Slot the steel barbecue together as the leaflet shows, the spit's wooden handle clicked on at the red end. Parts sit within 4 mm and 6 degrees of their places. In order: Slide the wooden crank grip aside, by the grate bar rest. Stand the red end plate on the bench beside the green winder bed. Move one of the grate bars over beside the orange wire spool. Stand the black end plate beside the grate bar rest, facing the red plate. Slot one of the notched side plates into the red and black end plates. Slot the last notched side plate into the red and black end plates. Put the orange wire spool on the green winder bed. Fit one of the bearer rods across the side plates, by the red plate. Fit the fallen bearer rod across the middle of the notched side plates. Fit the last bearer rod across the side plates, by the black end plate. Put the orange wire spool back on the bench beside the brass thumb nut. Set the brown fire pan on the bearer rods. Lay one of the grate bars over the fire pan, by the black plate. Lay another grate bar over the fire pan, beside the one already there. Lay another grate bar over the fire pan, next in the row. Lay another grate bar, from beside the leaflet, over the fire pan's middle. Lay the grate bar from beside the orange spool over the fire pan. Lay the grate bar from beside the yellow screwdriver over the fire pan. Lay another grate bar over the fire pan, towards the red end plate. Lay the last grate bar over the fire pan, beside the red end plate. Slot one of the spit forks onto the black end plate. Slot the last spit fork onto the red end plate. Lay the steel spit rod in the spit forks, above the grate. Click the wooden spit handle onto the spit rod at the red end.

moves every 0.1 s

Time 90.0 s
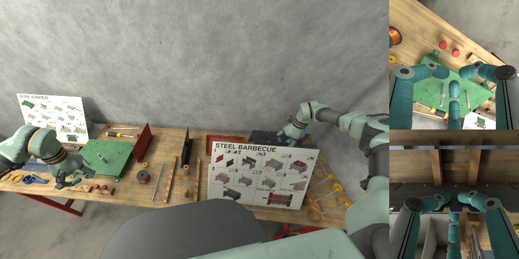C546 R627653365500600500581500441016t500485647i513507647m485509647e621565301 L387635310500600500446500416018t500517633i514491633m485492633e360577245

Rt500505500i494497499m504497500
Rt500505500i494497499m504497500
Rt500505500i495497500m505497500
Rt500505500i496497500m505498500
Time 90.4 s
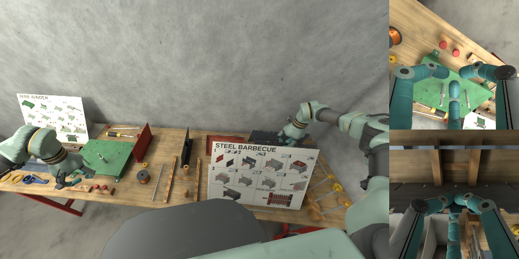C546 R627653365500600500581500441005t500491647i508504647m489506647e621565301 L387635310500600500446500416018t500517633i514491633m485492633e360577245

Rt500505500i496497500m501500500
Rt500507496i490495494m510495494
Rt500520486i474486478m526485479
Rt500530475i463479460m538478462
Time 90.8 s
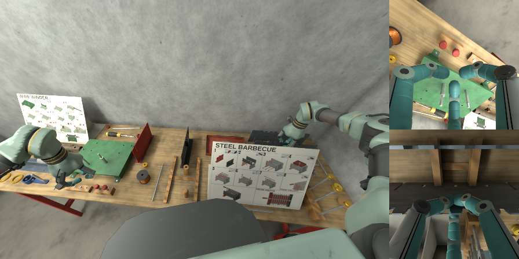C546 R627653365500600500581500441000t500494646i505503646m491505646e621565301 L387635310500600500446500416018t500517633i514491633m485492633e360577245

Rt500532473i462478456m539477458
hold
Rm538478460
R499496498
R499492498
R499487499
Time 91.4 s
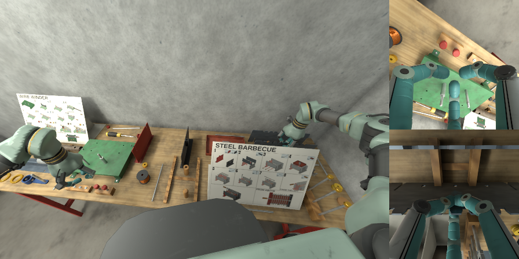C546 R627653365500600500581500441000t500495645i505503646m492505646e621565300 L387635310500600500446500416018t500517633i514491633m485492633e359577245

R499477499
R499470499
R498462498m538478459
R496461497
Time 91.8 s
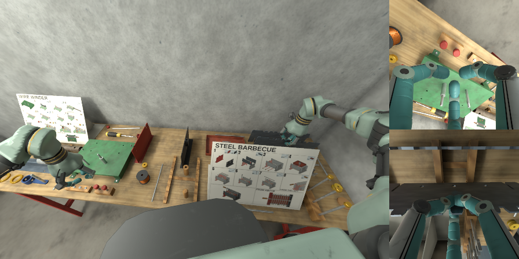C546 R627645365500600500581500441000t500495645i505503646m492505646e623561298 L387635310500600500446500416018t500517633i514491633m485492633e359577245

R485459494
R472459490
R458459486
R450459483
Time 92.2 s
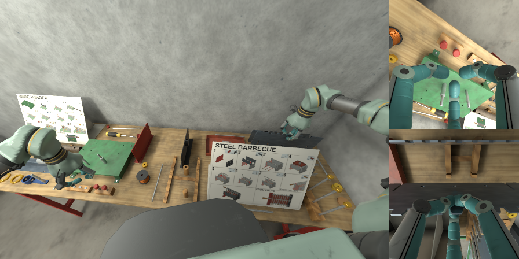C546 R619632363500600500581500441000t500495645i505503646m492505646e626554294 L387635310500600500446500416018t500517633i514491633m485492633e359577245

R445460481
R445461481e499482500
R452466483500500500500
R463472487
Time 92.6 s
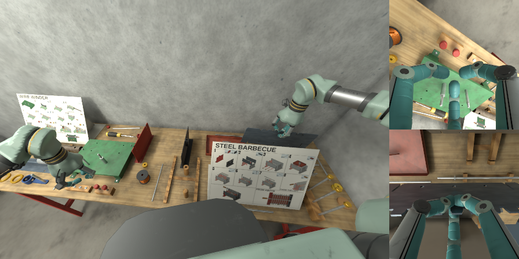C546 R601620357500600500581500441000t500495645i505503646m492505646e628549293 L387635310500600500446500416018t500517633i514491633m485492633e359577245

R478482491
hold
hold
hold
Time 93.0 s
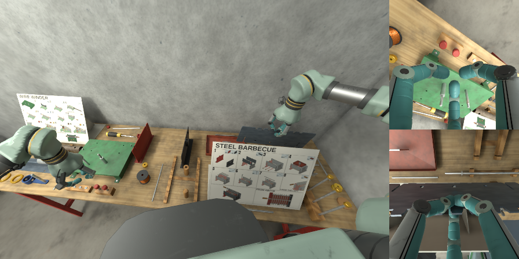C546 R595617355500600500581500441000t500495645i505503646m492505646e628547293 L387636310500600500446500416018t500517633i514491633m485492633e360577245

hold
hold
B500502505
B500508518
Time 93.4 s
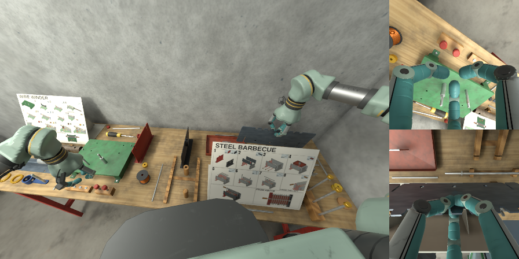C546 R595617355500600500581500441000t500495645i505503646m492505646e627547293 L387636310500600500446500416018t500517633i514491633m485492633e359577245

B500517537
B499524553
B498529563
R493493498 B498529564
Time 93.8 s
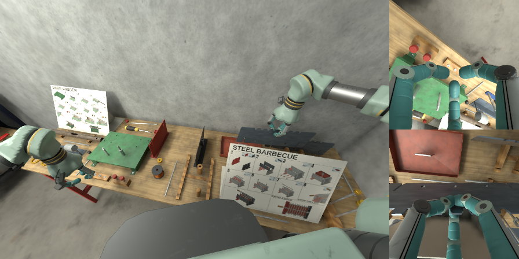C546 R594617355500600500581500441000t500495645i505503646m492505646e626547292 L386636310500600499446499416017t500517633i514491633m485492633e358577244

B499526557
B499519542
B499510523
B501505513
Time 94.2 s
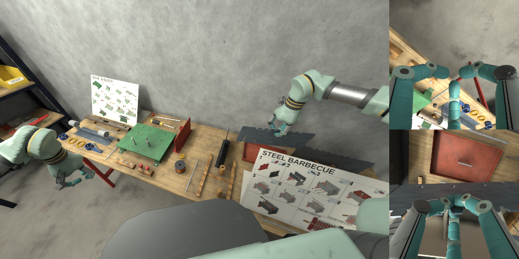C546 R596616355501600500581499441000t500495645i505503646m492505646e631547293 L389636310501600500446500416017t500517633i514491633m485492633e362577245

B506506521
B511512540
B515517556
B518520563
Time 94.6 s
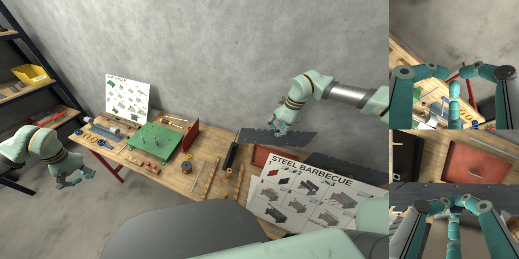C546 R594618356499600500581500441000t500495645i505503646m492505646e624548294 L385635311499600500446499416017t500517633i514491633m485492633e356577246

B518521563
B515518554
B510513539
B504506519
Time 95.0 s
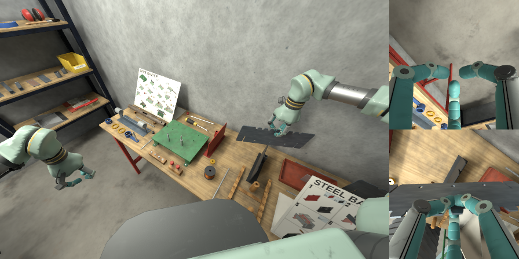C546 R596616354501600500581499441000t500495645i505503646m492505646e631547291 L388637309501600499446500416017t500517633i514491633m485492633e362577243

hold
hold
hold
hold
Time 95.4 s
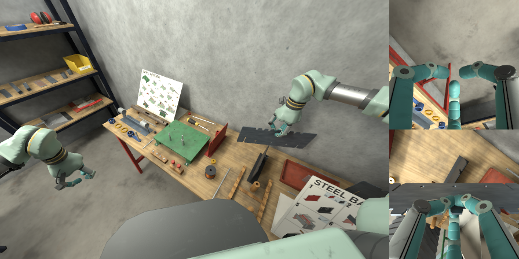C546 R595617355500600500581500441000t500495645i505503646m492505646e626548294 L387635310500600500446500416017t500517633i514491633m485492633e358577246

hold
hold
hold
hold
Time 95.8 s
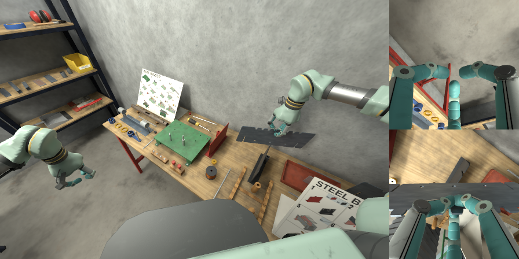C546 R595617355500600500581500441000t500495645i505503646m492505646e628547292 L387636310500600499446500416017t500517633i514491633m485492633e360577244

hold
hold
hold
R492497507500505500500
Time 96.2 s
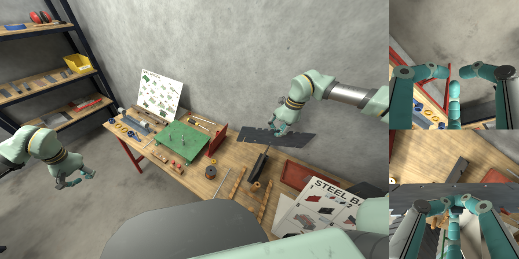C546 R595617355500600500581500441000t500495645i505503646m492505646e627547293 L387635310500600500446500416017t500517633i514491633m485492633e359577245

R484497516500512500500
R474498527500519500500
R468499535500525500500
R464501539500528500500
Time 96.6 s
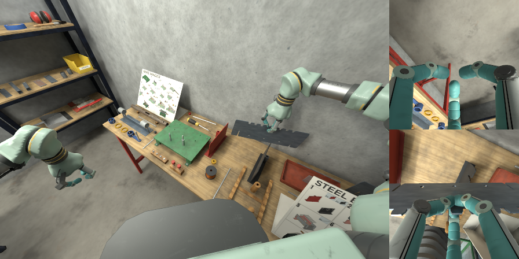C546 R588618364500600500568500427000t500495645i505503646m492505646e621548302 L387636310500600500446500416017t500517633i514491633m485492633e359577245

R464500540501528500500
R468500534501524500500
R475498526501519500500
R486497514500512500500
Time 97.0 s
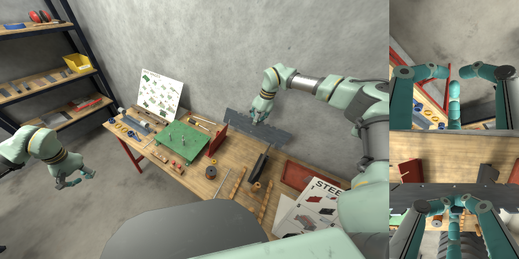C546 R577619377500600500543500410000t500495645i505503646m492505646e608549313 L387636310500600500446500416017t500517633i514491633m485492633e360577244

R494496505
hold
hold
hold
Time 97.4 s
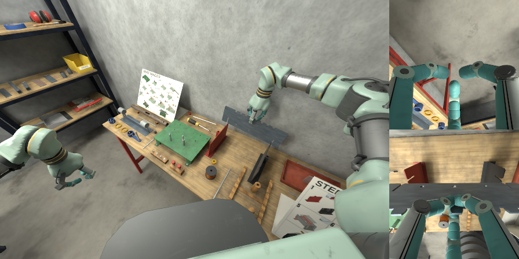C546 R576619379500600500538500407000t500495645i505503646m492505646e606549315 L387636310500600500446500416017t500517633i514491633m485492633e360577244

R500505499500499499500
R499515499500499498500
R499527500499498497500
R499531500499498497500
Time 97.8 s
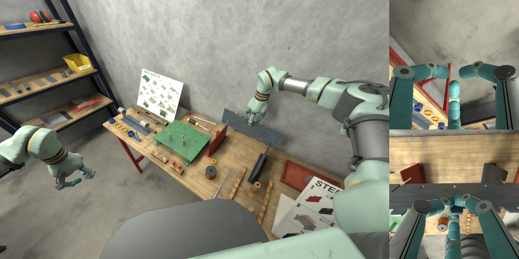C546 R576625379502600499539499408000t500495645i505503646m492505646e605552316 L387636310500600500446500416017t500517633i514491633m485492633e360577245

R499526500499499498500
R499518499
R499512498
R499512498
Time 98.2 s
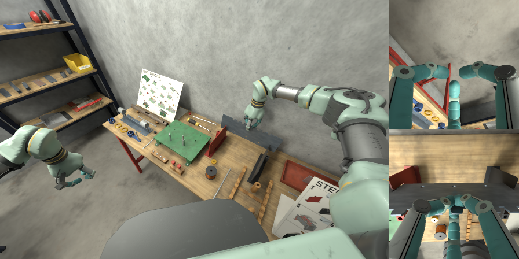C546 R576634379504600498540497408000t500495645i505503646m492505646e603557317 L387636310500600500446500416017t500517633i514491633m485492633e360577244

R500516497
R500518498
R500518498
R499513499
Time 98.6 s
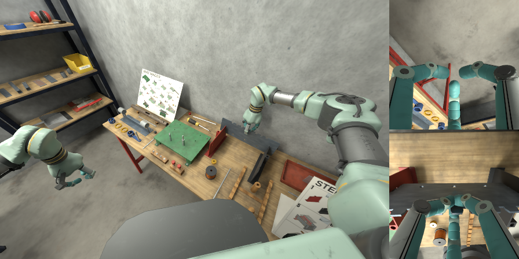C546 R576641379504600498540497408000t500495645i505503646m492505646e602561318 L387636310500600500446500416017t500517633i514491633m485492633e360577245

R500509498
R500505498
hold
hold
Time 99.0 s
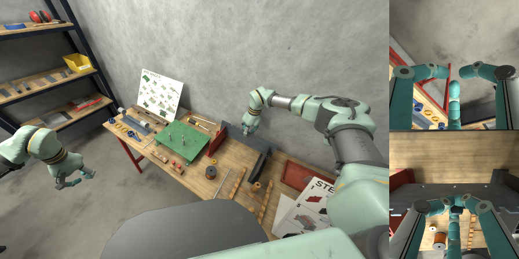C546 R576645379504600499540497408000t500495645i505503646m492505646e601563318 L387636310500600500446500416017t500517633i514491633m485492633e360577245

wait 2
R500500498t500530476i463478458m538478460
Rt500520484i472484472m529483473
Rt500498497i496497493m507496493
Rt500482501i515508500m489506500
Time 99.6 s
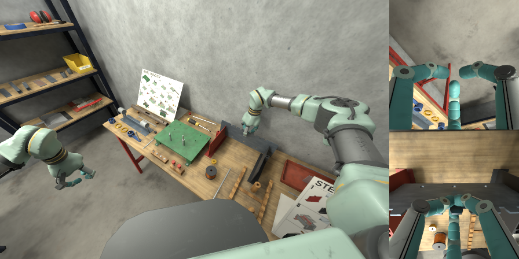C546 R576645379504600499540497408000t500493644i505502645m491505645e601563319 L387636310500600500446500416017t500517633i514491633m485492633e360577245

Rt500482503i516510502m486509502
R500499499t500483503i516511503m485510503
Rt500493501i508506502m492505502
Rt500498500m498501500
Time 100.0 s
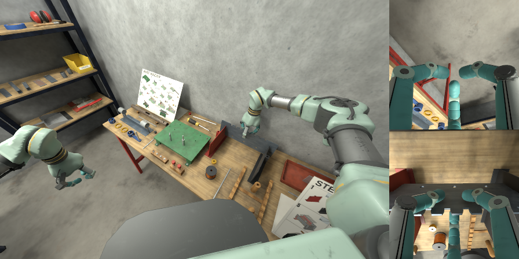C546 R576645379504600498540497408035t500474647i521512646m477513647e601564319 L387636310500600500446500416017t500517633i514491633m485492633e360577245

R500498499t500501500m501499500
R500493499
R500487499
R501478498
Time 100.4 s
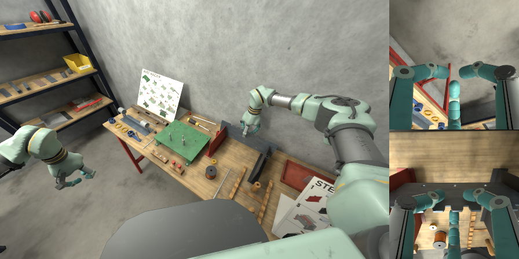C546 R575643379504600499540497408034t500475647i522513647m478513647e601563318 L387636310500600500446500416017t500517633i514491633m485492633e360577245

R502472496
R504468487
R507467475
R511468464
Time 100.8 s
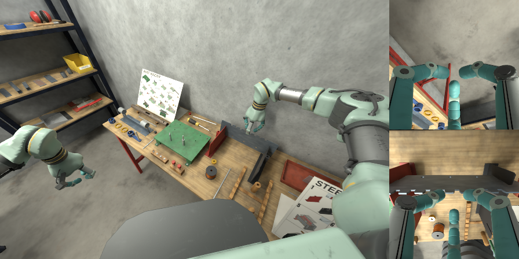C546 R577632374504600499540497408034t500475647i522513647m478513647e606557315 L387636310500600500446500416017t500517633i514491633m485492633e360577245

R513469459
R512475462
R509480469
R505489481
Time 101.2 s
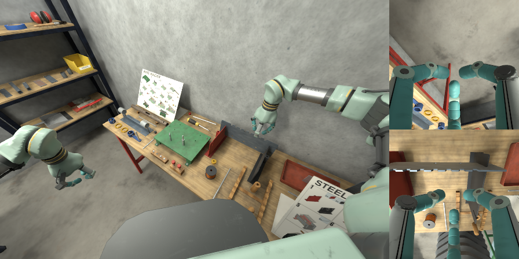C546 R580624363504600499540498408034t500475647i522513647m478513647e617551307 L387636310500600500446500416017t500517633i514491633m485492633e359577245

hold
hold
hold
R500498499
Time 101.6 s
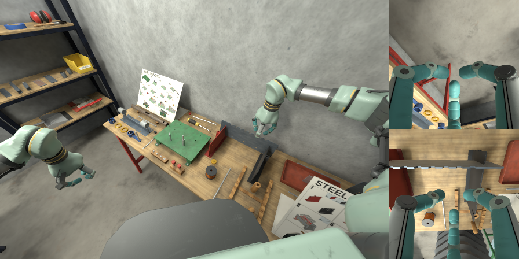C546 R581624361504600498540497408034t500475647i522513647m478513647e618551305 L387636310500600500446500416017t500517633i514491633m485492633e360577245

hold
B495495497
B485486492
B474475486
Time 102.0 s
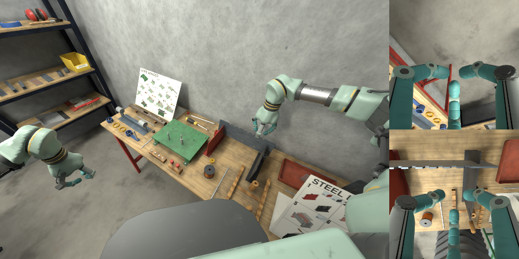C546 R582623360505600498540496408034t500475647i522513647m478513647e620551304 L388637309501600499446500416017t500517633i514491633m485492633e361577243

B464466482
B458459478
B453456476
B453456475
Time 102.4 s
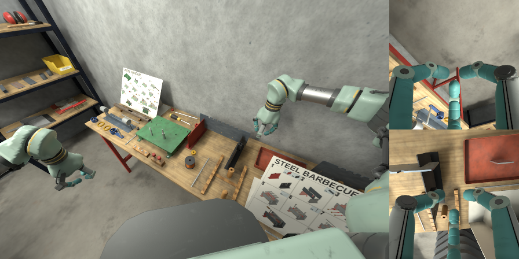C546 R581623361503600499540497408034t500475647i522513647m478513647e615551307 L387635310500600500446500416017t500517633i514491633m485492633e356577246

B456459477
B462464480
B470472485
B481481490
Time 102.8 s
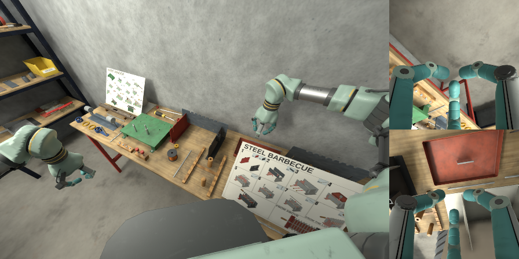C546 R580624362503600499540497408034t500475647i522513647m478513647e615551308 L386635311500600500446500416017t500517633i514491633m485492633e357578247

B491491495
B495491496
B491483492
B483469487
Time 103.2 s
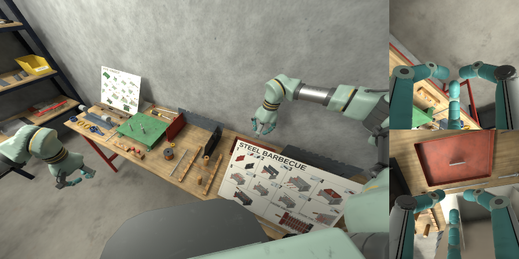C546 R582623361505600498540496408034t500475647i522513647m478513647e619551305 L389637310501600499446500416017t500517633i514491633m485492633e362577244

B476457482
B471448478
B468444476
B467444476
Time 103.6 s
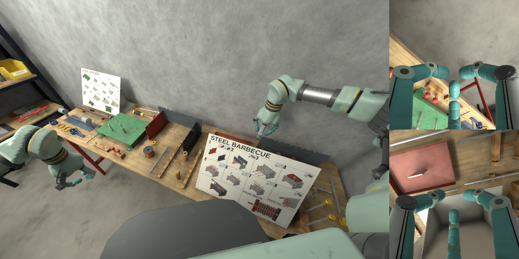C546 R581624361503600499540498408034t500475647i522513647m478513647e614551306 L388635310500600500446500416017t500517633i514491633m485492633e355577245

B470447478
B475455481
B481465485
R495498500 B487478490
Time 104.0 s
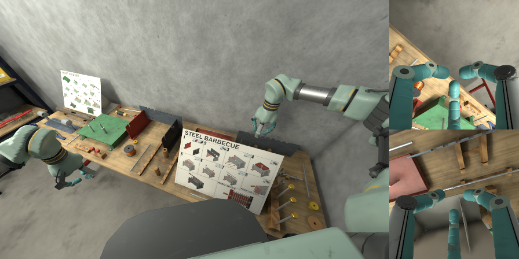C546 R579624362503600499540497408034t500475647i522513647m478513647e614551307 L386635311500600500446500416017t500517633i514491633m485492633e356577246

hold
hold
hold
hold
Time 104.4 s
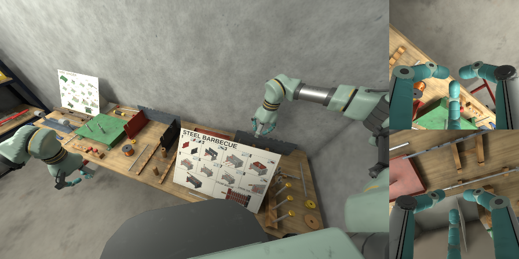C546 R580623362504600498540497408034t500475647i522513647m478513647e619551305 L387636311501600500446500416017t500517633i514491633m485492633e360577245

hold
hold
hold
hold
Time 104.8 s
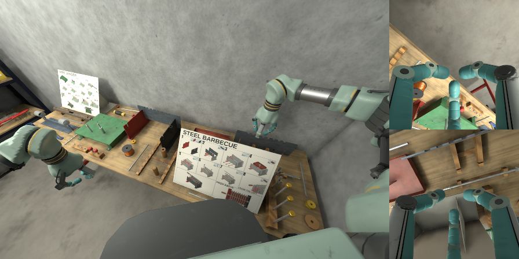C546 R581623361504600499540497408034t500475647i522513647m478513647e618551305 L387635310500600500446500416017t500517633i514491633m485492633e359577245

hold
hold
hold
hold
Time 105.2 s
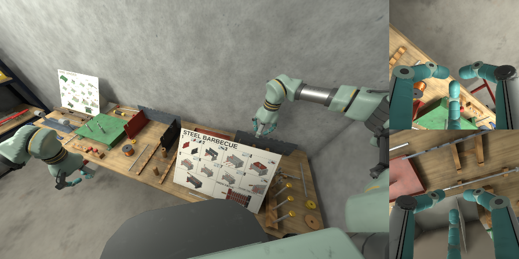C546 R581623361504600498540497408034t500475647i522513647m478513647e619551305 L387636310500600500446500416017t500517633i514491633m485492633e360577245

R509503503500508500500t500498500i502501500m498501500
R518507508501516501500
R529514515501527501500
R536517520502534501500
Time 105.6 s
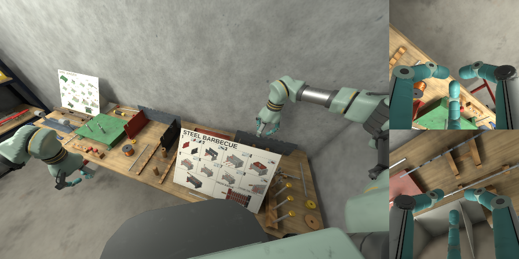C546 R587627365503600498519498402038t500473647i523514647m477513647e619553305 L387636310500600500446500416017t500517633i514491633m485492633e360577245

R540520523502539501500
R540520523502539501500
R535517520502534501500
R528513515502527501500
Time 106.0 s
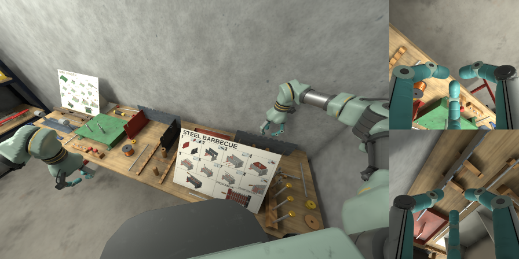C546 R600634373501600499475499403038t500473647i523514647m476514647e617558306 L387636310500600500446500416017t500517633i514491633m485492633e360577245

R517507508501516501500
R507502502501507500500
R501499499
hold
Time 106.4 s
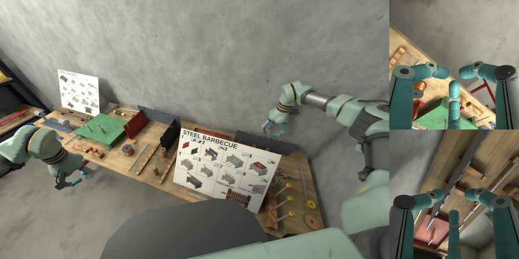C546 R604635375500600500465500406038t500473647i523514647m476514647e616560307 L387636310500600500446500416017t500517633i514491633m485492633e360577245

R500498499
R500500499500500500500
R499507499
R499515499
R499524499
